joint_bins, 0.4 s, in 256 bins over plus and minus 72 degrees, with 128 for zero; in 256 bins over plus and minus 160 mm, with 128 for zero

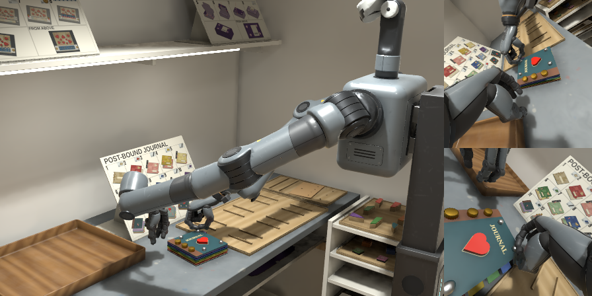R joints 68 14 -108 68 24 -39 96, 590 108 42, 4 3 -100, 94 34 5, 0, tips 17 39 106, 24 50 108, 6 44 68, -13 40 59. L joints 44 47 -54 36 -62 69 77, 603 309 89, 0 0 -100, -18 98 0, 29, tips 17 -24 124, 26 -70 125, 6 -70 124, -13 -40 67. Torso joints 778. Base. Camera -353 1505 806, 50 -82 -27, -85 -53 3

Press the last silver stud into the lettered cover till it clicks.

135 135 129 141 131 123 129 30 127 114 132 129 144 132 128 128 133 128 128 133 127 130 128 131 128 127 129 78 128 128 128 128 128 128 128 128 128 128 128 128 128 128 128 128
